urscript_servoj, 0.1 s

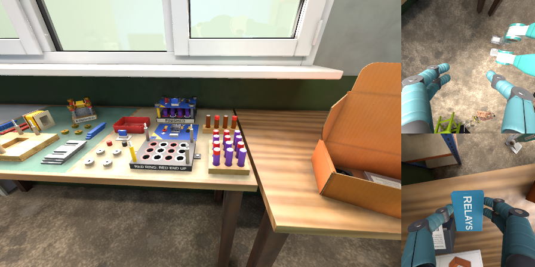R joints -50 47 74 48 73 -94 -127, -252 -746 140, -1 7 -100, 82 57 4, 51, tips 0 -34 145, 12 34 146, -12 34 147. L joints 68 51 -58 129 71 -92 93, 355 101 141, 5 -11 -99, -99 -11 -4, 67, tips 0 43 145, 12 -42 146, -12 -41 146. Torso joints 458. Base. Head -46 30. Camera 170 -64 309, 60 -62 -50, -72 -70 0
servoj([-0.8746, 0.8135, 1.2846, 0.8427, 1.2770, -1.6424, -2.2172]) # right
rq_move(153) # right
set_thumb([0.000, -0.034, 0.145]) # right
set_index([0.012, 0.034, 0.146]) # right
set_middle([-0.012, 0.034, 0.147]) # right
servoj([1.1905, 0.8986, -1.0037, 2.2454, 1.2330, -1.6074, 1.6159]) # left
rq_move(119) # left
set_thumb([0.000, 0.043, 0.145]) # left
set_index([0.012, -0.042, 0.146]) # left
set_middle([-0.012, -0.041, 0.146]) # left
set_torso([0.458])
set_base([0.000, 0.000, 0.0000])
set_head([-0.7997, 0.5229])

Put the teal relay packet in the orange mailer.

servoj([-0.8730, 0.8169, 1.2838, 0.8359, 1.2767, -1.6420, -2.2200]) # right
rq_move(183) # right
set_thumb([0.000, -0.026, 0.144]) # right
set_index([0.012, 0.027, 0.146]) # right
set_middle([-0.012, 0.027, 0.146]) # right
servoj([1.1920, 0.8961, -1.0047, 2.2444, 1.2326, -1.6090, 1.6173]) # left
rq_move(118) # left
set_middle([-0.012, -0.042, 0.146]) # left
set_base([0.005, 0.008, -0.0003])
